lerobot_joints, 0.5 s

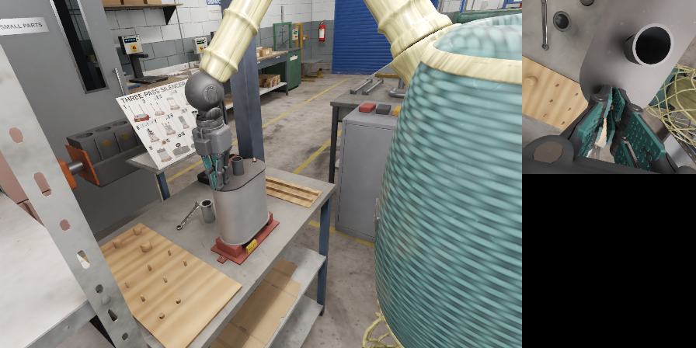R joints 148 20 24 126 -47 -40 148, 581 -138 259, 0 1 -100, -99 10 0, 5. Torso joints 749. Base. Camera 239 414 627, 33 -81 -49, -94 -33 -7
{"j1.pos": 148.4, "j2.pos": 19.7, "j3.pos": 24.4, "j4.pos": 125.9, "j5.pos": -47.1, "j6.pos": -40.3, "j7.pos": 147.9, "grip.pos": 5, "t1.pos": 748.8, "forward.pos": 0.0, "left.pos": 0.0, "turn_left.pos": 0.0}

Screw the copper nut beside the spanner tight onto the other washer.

{"j1.pos": 145.3, "j2.pos": 25.2, "j3.pos": 29.2, "j4.pos": 125.9, "j5.pos": -54.5, "j6.pos": -45.3, "j7.pos": 126.6, "grip.pos": 21, "t1.pos": 749.6, "forward.pos": 0.0, "left.pos": 0.1, "turn_left.pos": 0.0}
